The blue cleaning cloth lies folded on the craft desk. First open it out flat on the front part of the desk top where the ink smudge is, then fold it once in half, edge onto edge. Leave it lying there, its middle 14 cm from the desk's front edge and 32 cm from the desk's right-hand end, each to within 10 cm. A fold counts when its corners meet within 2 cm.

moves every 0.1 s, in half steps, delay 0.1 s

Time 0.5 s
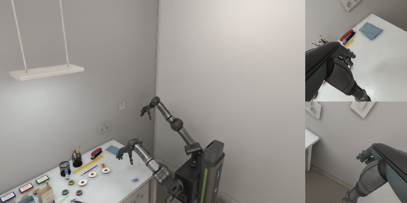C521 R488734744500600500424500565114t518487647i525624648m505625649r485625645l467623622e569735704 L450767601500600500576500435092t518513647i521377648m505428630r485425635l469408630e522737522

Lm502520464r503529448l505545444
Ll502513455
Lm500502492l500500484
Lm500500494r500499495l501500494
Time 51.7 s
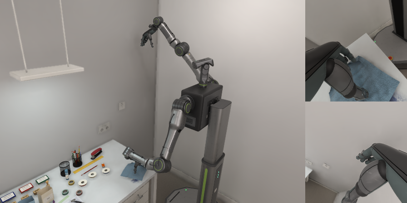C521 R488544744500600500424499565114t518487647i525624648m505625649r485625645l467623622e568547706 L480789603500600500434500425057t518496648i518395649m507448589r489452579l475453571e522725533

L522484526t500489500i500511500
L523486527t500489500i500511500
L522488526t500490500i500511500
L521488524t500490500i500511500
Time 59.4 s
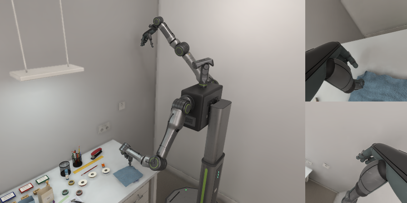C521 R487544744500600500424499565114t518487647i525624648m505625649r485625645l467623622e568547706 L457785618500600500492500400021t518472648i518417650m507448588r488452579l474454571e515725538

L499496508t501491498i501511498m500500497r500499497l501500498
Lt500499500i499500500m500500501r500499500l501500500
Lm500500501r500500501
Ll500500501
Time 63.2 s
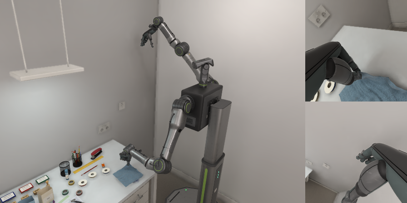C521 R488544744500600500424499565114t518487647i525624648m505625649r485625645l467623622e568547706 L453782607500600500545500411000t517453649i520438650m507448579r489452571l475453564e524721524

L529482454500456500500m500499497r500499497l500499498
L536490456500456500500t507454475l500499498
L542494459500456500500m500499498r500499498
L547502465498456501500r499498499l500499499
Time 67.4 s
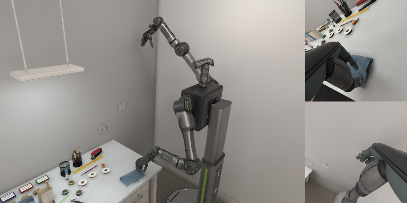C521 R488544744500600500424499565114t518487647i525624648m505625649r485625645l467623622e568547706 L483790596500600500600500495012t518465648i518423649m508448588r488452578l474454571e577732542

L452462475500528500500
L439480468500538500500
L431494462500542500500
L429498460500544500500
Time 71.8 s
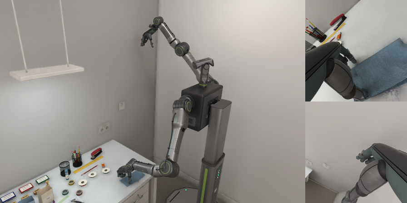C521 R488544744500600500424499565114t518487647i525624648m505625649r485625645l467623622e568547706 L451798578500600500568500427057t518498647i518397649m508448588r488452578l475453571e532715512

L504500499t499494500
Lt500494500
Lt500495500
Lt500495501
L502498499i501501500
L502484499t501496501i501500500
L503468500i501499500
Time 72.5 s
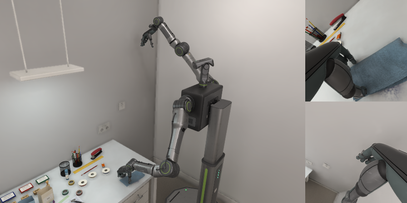C521 R488544744500600500424499565114t518487647i525624648m505625649r485625645l467623622e568547706 L452797578500600500568499427049t517491648i518400649m508448588r488452578l475453571e532715511

L503448500t500499500i500498500
L504436502501502502500t500502500
L507420499498508501500
L513410500500512500500i500499500
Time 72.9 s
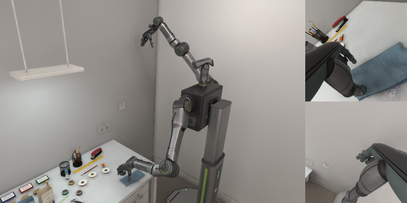C521 R487544744500600500424499565114t518487647i525624648m505625649r485625645l467623622e568547706 L452789578500600500568500426048t518489648i518398649m508448589r488452578l475453571e531710506

L516404500500516500500
L518410500500518500500
L514426501500516500500
L513446500500512500500
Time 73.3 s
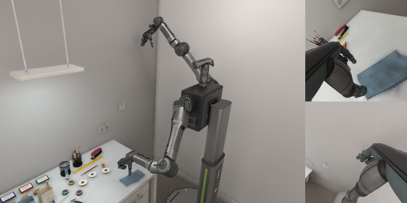C521 R488544744500600500424499565114t518487647i525624648m505625649r485625645l467623622e568547706 L454773578499600499560500420050t518490648i518398649m508448589r488452578l475453571e525698497

L508468501
hold
hold
hold
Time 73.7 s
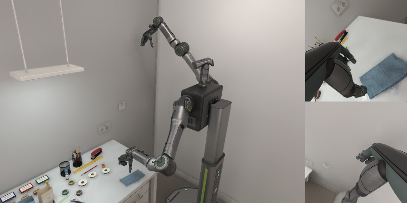C521 R488544744500600500424499565114t518487647i525624648m505625649r485625645l467623622e568547706 L455768578499600500557500418050t518490648i518398649m508448589r488452578l475453571e524695495

hold
hold
hold
hold
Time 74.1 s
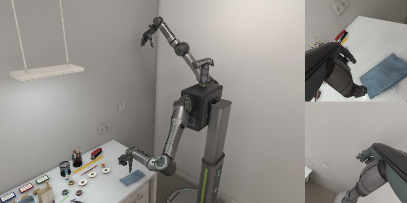C521 R488544744500600500424499565114t518487647i525624648m505625649r485625645l467623622e568547706 L455768578500600500557500418050t518490648i518398649m508448589r488452578l475453571e524695495

hold
hold
hold
hold
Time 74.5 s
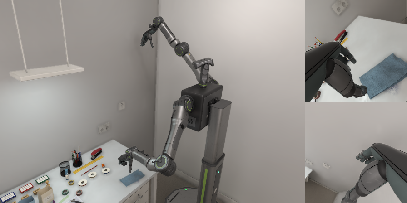C521 R488544744500600500424499565114t518487647i525624648m505625649r485625645l467623622e568547706 L455768578500600500557500418050t518490648i518398649m508448589r488452578l475453571e524695495

done
